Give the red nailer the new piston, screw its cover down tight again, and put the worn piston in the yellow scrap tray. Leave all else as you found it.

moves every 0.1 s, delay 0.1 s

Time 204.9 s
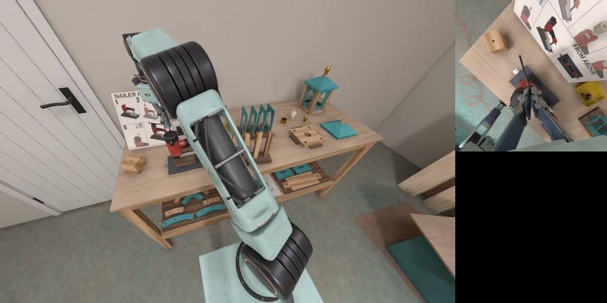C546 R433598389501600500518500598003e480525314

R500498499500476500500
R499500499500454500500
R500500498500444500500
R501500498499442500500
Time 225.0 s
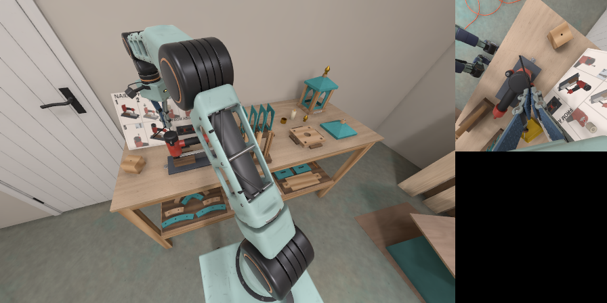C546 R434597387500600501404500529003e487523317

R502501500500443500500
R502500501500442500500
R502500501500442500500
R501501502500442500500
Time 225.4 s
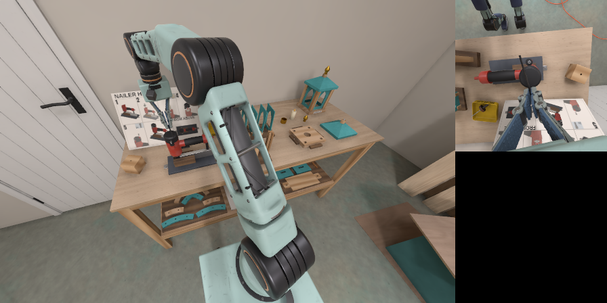C546 R435597388500600500417500445003e491523320

R501500502500443500500
R500500502500443499500
R500501502500443499500
R500501502500443500500
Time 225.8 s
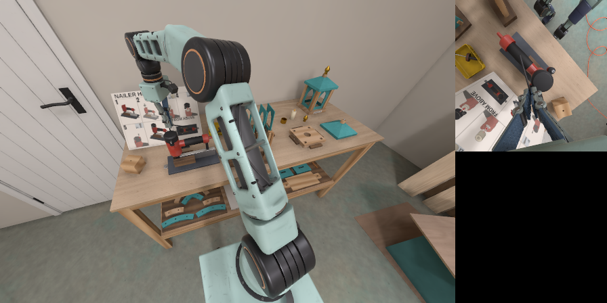C546 R435597388500600500491500400003e493524323

R500500502500442500500
R499500501500443500500
R498500501500442500500
R498500501500443500500
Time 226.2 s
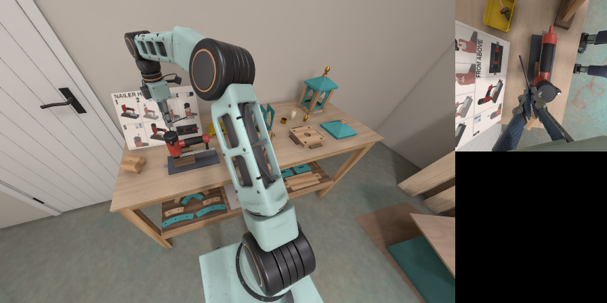C546 R435597389500600500571500430003e496526326

R498500500500442500500
R498501500500442500500
R498501500500447500500
R499501500500466500500
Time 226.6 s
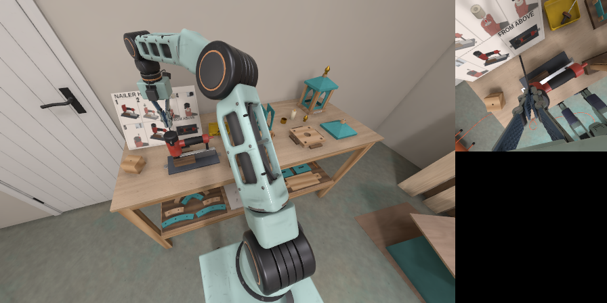C546 R434597389500600500600500510003e499528330

R499502500
R500504500
R500504500500500500500
hold
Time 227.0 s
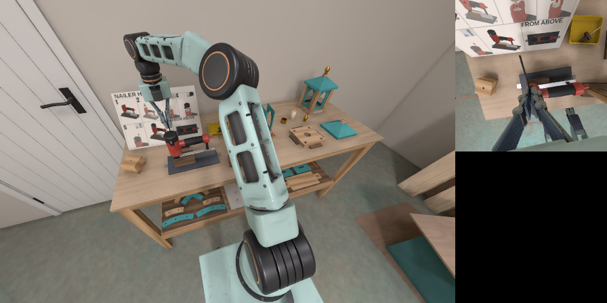C546 R434598389500600500592500539003e499529331

hold
R501501500500525500500
R502501500500549500500
R502501500500557500500e496497495
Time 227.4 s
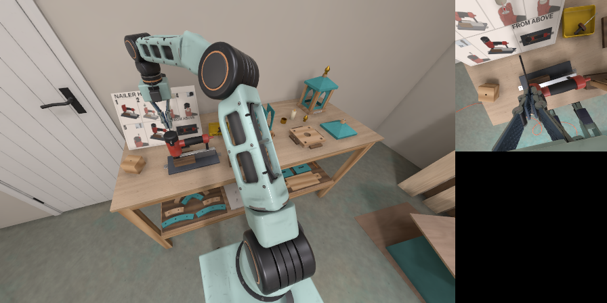C546 R434599390499600500599500513003e499528330

R502501500500557499500
R502501499500558499500
R502501499500558500500
R502501499500558500500
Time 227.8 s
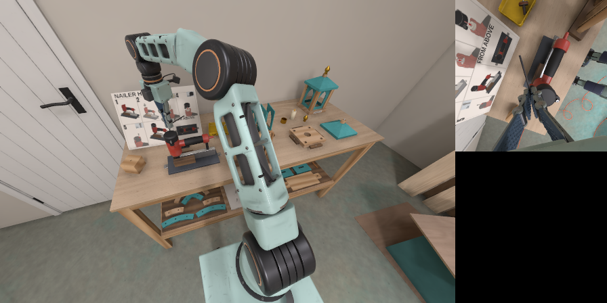C546 R435598389500600500574500432003e497526327

R501501499500557500500
R501501498500558499500
R501501498500557499500
R500501498500558500500
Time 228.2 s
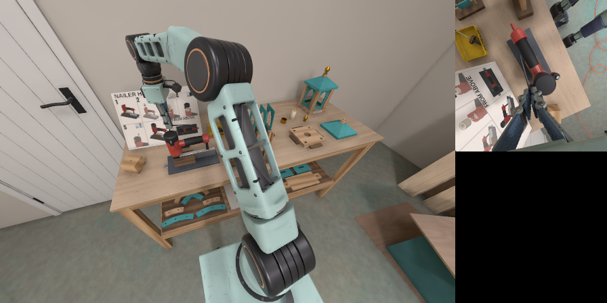C546 R435599388500600501496501400003e494524323

R500501498500558500500
R500501499499559500500
R499501499499558500500
R499501499500559500500
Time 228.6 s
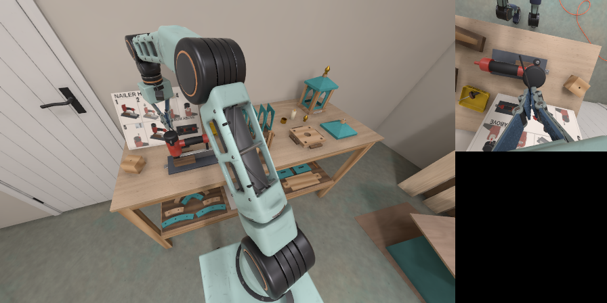C546 R435599388499600500419500441003e491523320

R499501499500557499500
R499501500500557499500
R499501500500558500500
R499501501500558500500
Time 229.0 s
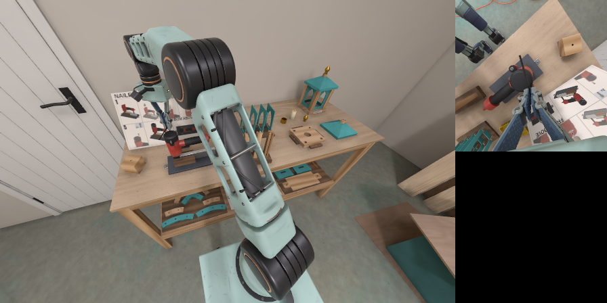C546 R434599388500600500403500524003e487523317

R499501501500559500500
R499501502500557500500
R500501502500557500500
R500501502500557499500
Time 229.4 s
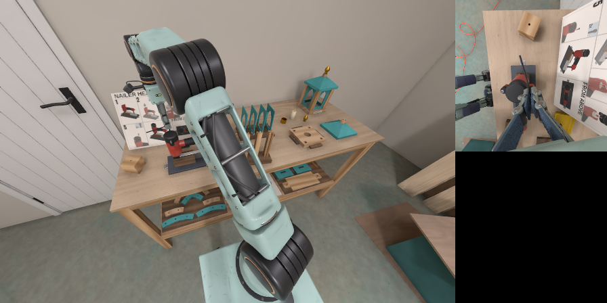C546 R433599388500600500457500590003e483524315

R500500502500554499500
R500498501501533500500
R501496501501512500500
R500495500
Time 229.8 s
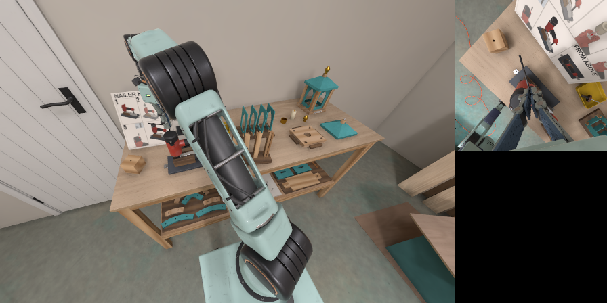C546 R433598389500600500518500598003e480525314

R500496500500496500500
R500498499500475500500
R500499498500453499500
R500500498499444500500
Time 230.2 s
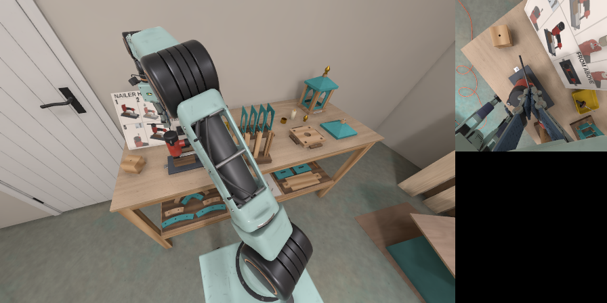C546 R434597389500600501503499600003e481524314

R501500498499442500500
R502500499500442500500
R501500498500442500500
R501501499500443500500
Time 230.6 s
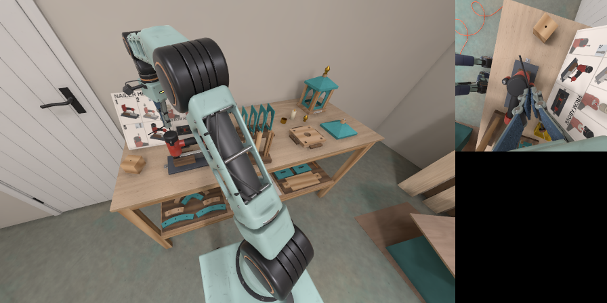C546 R434597388500600500425500566003e484523316

R502500500500442500500
R502500500500441500500
R502500500500442500500
R502500501500443499500
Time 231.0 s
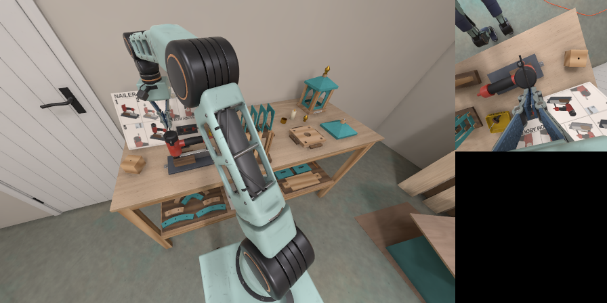C546 R435597388500600500403500474003e488523318

R502500501500443499500
R501501501499443500500
R501501502499442500500
R500500502500442500500
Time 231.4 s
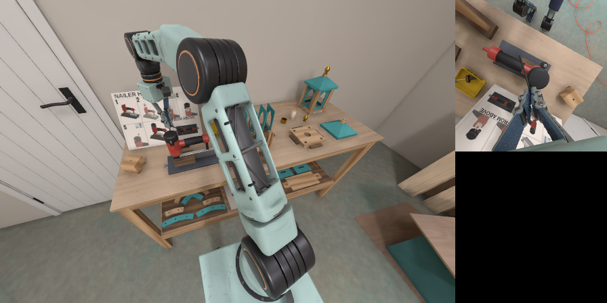C546 R435597388500600500459500409003e492523321

R500500502500442500500
R500500502500443500500
R499501502500443500500
R499500501500443500500
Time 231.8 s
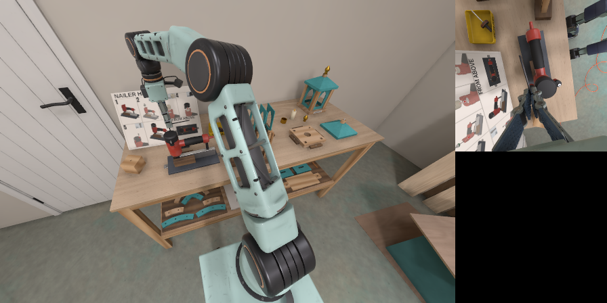C546 R435597389500600500543500410003e495525324

R499500501500441500500e508505510
R498500501500442500500
R498500501500442500500
R498501500500442500500
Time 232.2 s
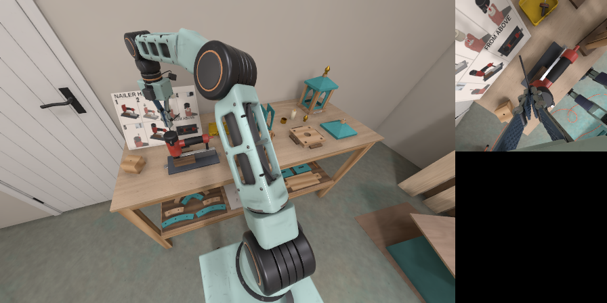C546 R435597389500600500594500466003e497527328

R498501500500446500500
R499501500500466500500
R500503500500489500500
R500504500
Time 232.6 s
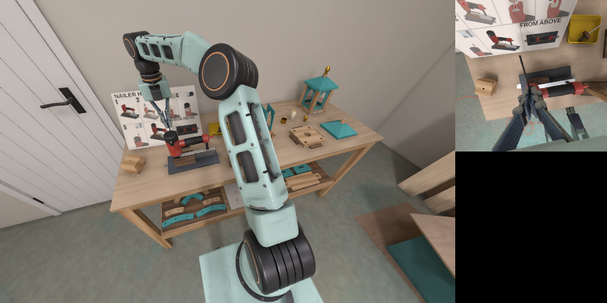C546 R434598390500600500592500538003e499529331

R500504500
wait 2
R499503500
R498502501
R498502500500500500500
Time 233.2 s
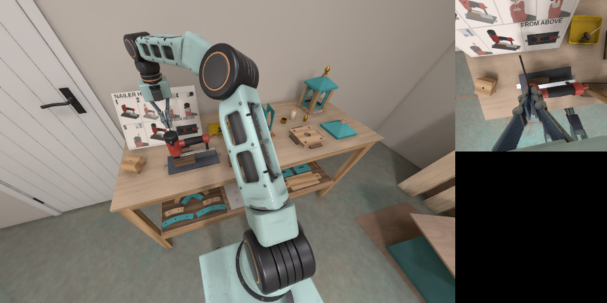C546 R434598390500600500592500539003e499529331

R498502499
R499501498
R500501498
R501501499
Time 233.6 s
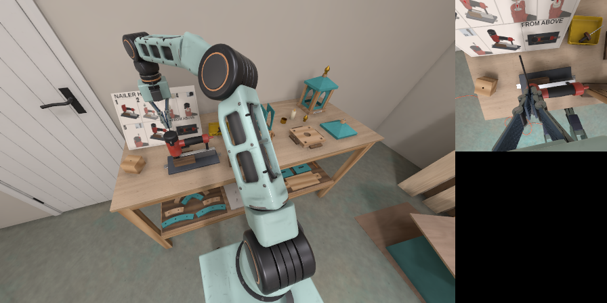C546 R434598389501600501592499539003e499529331

R501501500
R501501501
R500501502
R499502501
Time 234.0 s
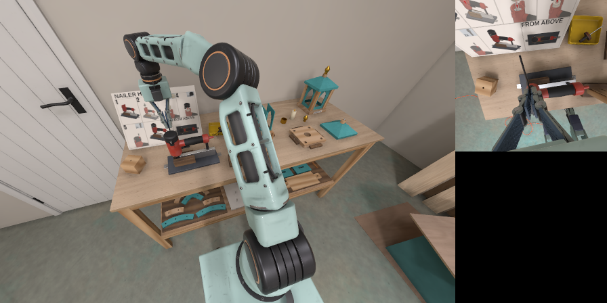C546 R434598389500600500592500539003e499529331

R499503500
R500502499
hold
hold
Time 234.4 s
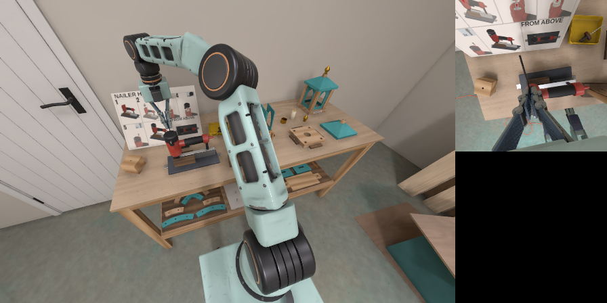C546 R434599389500600500592500539003e499529331

R501501500500525500500
R502501501500549500500
R502501500500558500500
R502501500500557500500
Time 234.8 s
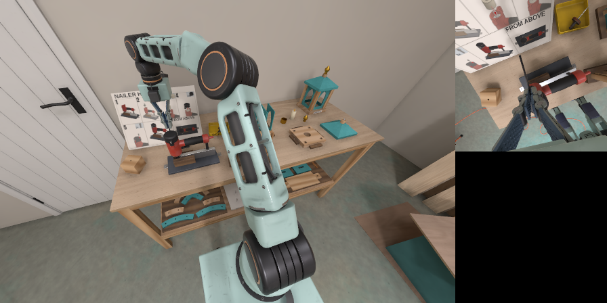C546 R434599390500600500600500502003e498528330

R502501499500558500500
R502501499500558499500
R502501499500558499500
R501501498500557500500
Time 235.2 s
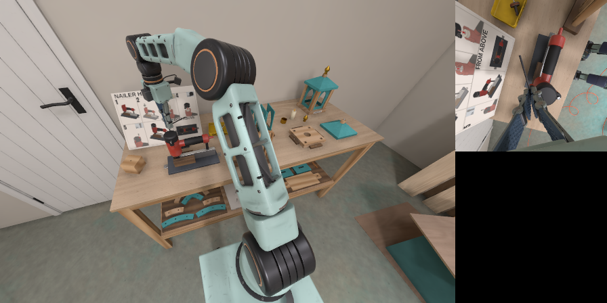C546 R435599389500600500566500424003e496525326

R501501498500557500500
R501501498500557500500
R500501498499558499500
R500501498499558500500
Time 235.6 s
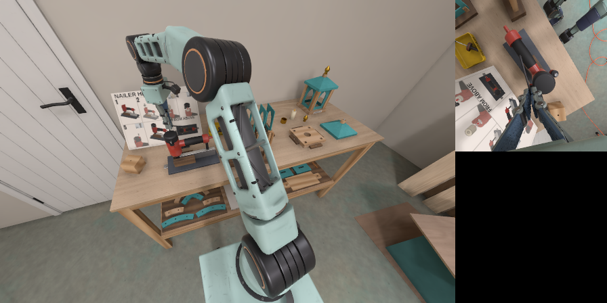C546 R435599388500600501495501400003e493523322

R500501499500557500500
R499501499500558500500
R499501499499558499500
R499501500500558499500
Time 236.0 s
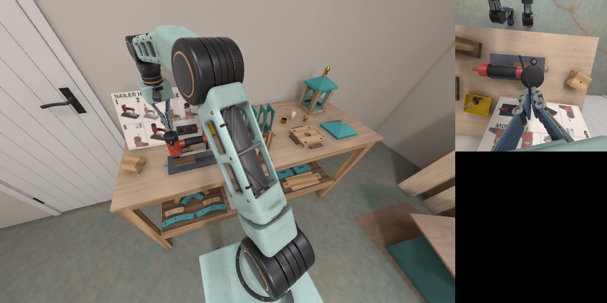C546 R435599388499600501420500440003e490523319

R499501500500557500500
R499501500500557500500
R499501501500559500500
R499501501500558499500
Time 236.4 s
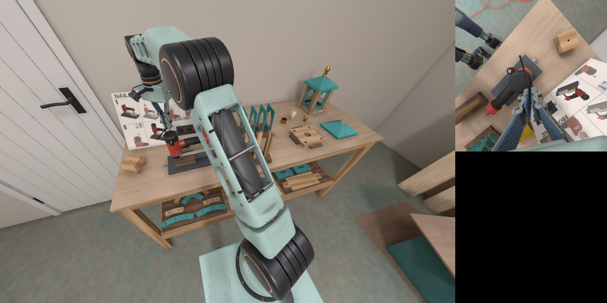C546 R434599388500600500406500535003e486523316

R499501502500558500500
R500501502500558500500
R500501502500558500500
R500501502500554499500
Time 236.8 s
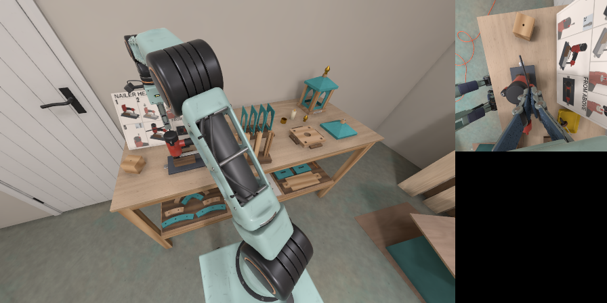C546 R433599388499600500467500595003e482524315

R500501501500532499500
R500501501501511499500
hold
R501501500500500500500
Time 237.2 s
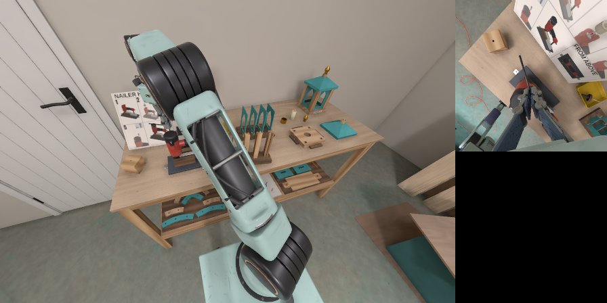C546 R433599389500600500518500598003e479525314

hold
hold
R500499500
R500497500
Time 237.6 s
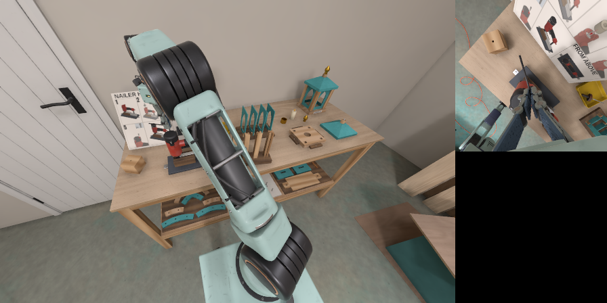C546 R433599389500600500519500598003e480525313

R500495500
R501495500500496500500
R500497499500475500500
R499500498500454500500
